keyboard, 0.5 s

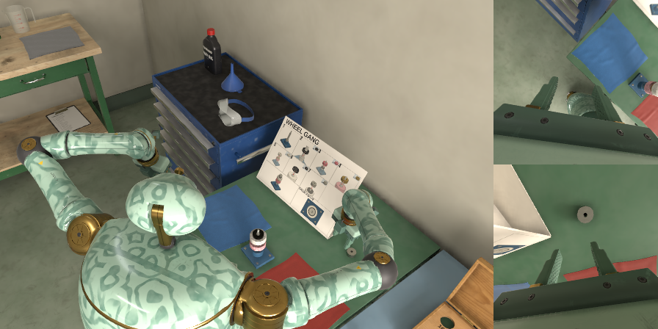R 334 1139 841, -6 100 6, 49 8 -87, 51. L -285 951 960, 15 94 30, 91 -1 -42, 60. Base. Camera 2050, 0 68 73, 100 0 0

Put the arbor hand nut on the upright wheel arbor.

R> d46 f16 w3 k3 e16 l2
